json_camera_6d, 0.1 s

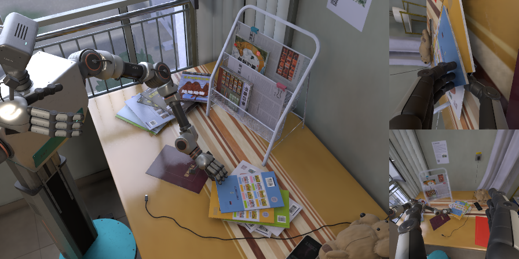R -301 -55 882, 82 -16 55, 51 63 -59, 126, tips 0 -75 145, 23 74 147, 0 74 147, -23 74 147. L 121 223 1710, 71 70 -8, -31 42 85, 5, tips 0 17 144, 23 -4 146, 0 -5 145, -23 -5 145. Base. Camera 1444, -4 -69 -72
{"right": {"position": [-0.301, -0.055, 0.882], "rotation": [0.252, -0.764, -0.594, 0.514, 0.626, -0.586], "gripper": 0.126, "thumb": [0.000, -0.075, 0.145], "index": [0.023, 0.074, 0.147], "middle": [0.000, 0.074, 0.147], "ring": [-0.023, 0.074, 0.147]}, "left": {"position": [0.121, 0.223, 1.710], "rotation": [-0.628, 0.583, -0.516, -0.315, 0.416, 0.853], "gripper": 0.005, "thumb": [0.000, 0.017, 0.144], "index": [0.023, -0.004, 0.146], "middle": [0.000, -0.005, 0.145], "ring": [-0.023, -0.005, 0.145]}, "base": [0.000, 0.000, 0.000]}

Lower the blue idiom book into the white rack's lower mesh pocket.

{"right": {"position": [-0.301, -0.055, 0.882], "rotation": [0.252, -0.764, -0.594, 0.514, 0.626, -0.586], "gripper": 0.126, "thumb": [0.000, -0.075, 0.145], "index": [0.023, 0.074, 0.147], "middle": [0.000, 0.074, 0.147], "ring": [-0.023, 0.074, 0.147]}, "left": {"position": [0.121, 0.223, 1.710], "rotation": [-0.628, 0.583, -0.516, -0.315, 0.415, 0.853], "gripper": 0.000, "thumb": [0.000, 0.003, 0.138], "index": [0.023, 0.006, 0.142], "middle": [0.000, 0.002, 0.142], "ring": [-0.023, 0.002, 0.142]}, "base": [0.000, 0.000, 0.000]}
